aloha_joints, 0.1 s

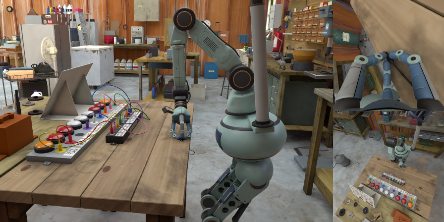R joints 2 32 144 87 50 -5, 237 185 13, -7 77 -63, 5 -63 -77, 11, tips 0 -14 145, 13 3 145, -13 3 145. Torso joints 266. Base. Camera 200 1369 464, 9 -96 -27, -100 -9 1
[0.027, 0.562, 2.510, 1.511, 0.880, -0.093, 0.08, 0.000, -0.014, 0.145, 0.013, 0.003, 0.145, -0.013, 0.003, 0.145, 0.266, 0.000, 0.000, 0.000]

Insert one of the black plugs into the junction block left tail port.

[0.022, 0.572, 2.507, 1.521, 0.878, -0.102, 0.02, 0.000, 0.006, 0.135, -0.011, -0.007, 0.128, 0.012, -0.007, 0.129, 0.266, 0.000, 0.000, 0.000]
